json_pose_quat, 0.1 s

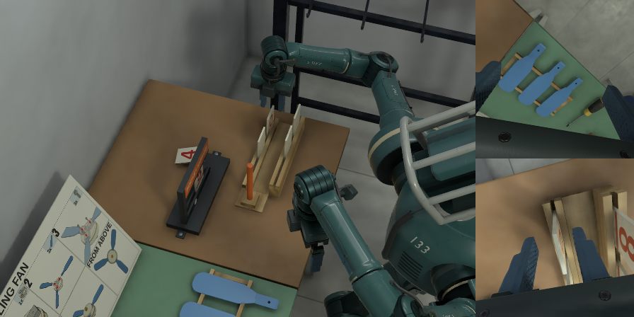R 290 -564 922, 0 -1 -100, -86 51 0, 38. L 352 13 1149, 0 0 -100, 0 100 0, 110. Base. Camera 647 827 2571, -11 -59 -80, -98 20 -1
{"right": {"position": [0.290, -0.564, 0.922], "rotation": [0.003, 0.495, -0.869, 0.002], "gripper": 0.038}, "left": {"position": [0.352, 0.013, 1.149], "rotation": [0.000, 0.000, 1.000, 0.000], "gripper": 0.110}, "base": [0.000, 0.000, 0.000]}

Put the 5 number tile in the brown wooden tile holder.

{"right": {"position": [0.317, -0.538, 0.946], "rotation": [-0.014, 0.499, -0.866, 0.030], "gripper": 0.056}}
